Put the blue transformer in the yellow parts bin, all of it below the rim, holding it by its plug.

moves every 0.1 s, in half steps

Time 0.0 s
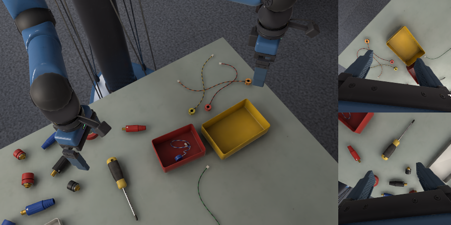C561 R445680322509599487481489402094e406644399 L556667374505599489467492406094e511637442

R500500500500500500460
R513502506499502498460 L504500505
R531504513500504494460 L510498513
R554508522500504489500 L518498523
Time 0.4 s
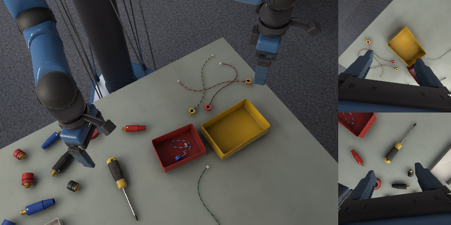C561 R450681324512598487478490403082e407644399 L558667376505599489466492406094e512637443

R575512531499506486460 L525500531
R587514535499508481460 L527500535
R592514537498510479470 L527500537
R593516539498510479500 L529500536
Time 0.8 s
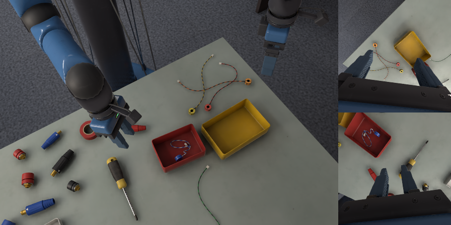C561 R469684332524596485471492405030e409645403 L564667384505599489467492406094e513638447

R593520539498510479500 L528500534
R590522538498510479500 L527498535
R589524536498510479500 L527498535
R587528535499508481500 L528500534
